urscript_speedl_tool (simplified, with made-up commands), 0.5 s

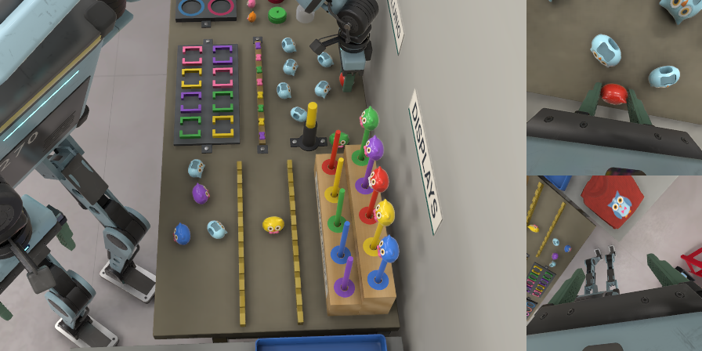R -301 809 341, 0 100 0, -56 0 -83, 110. L 204 1188 1005, 0 100 0, -5 0 100, 44. Camera 1206, 0 85 53, 100 0 0

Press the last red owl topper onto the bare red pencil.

right: speedl(in_tool([0.000, 0.000, 0.000, 0.00, 0.00, 0.00]), a=5)
right: rq_move(0)
left: speedl(in_tool([0.005, -0.008, -0.078, 0.00, 0.00, -0.23]), a=5)
left: rq_move(162)
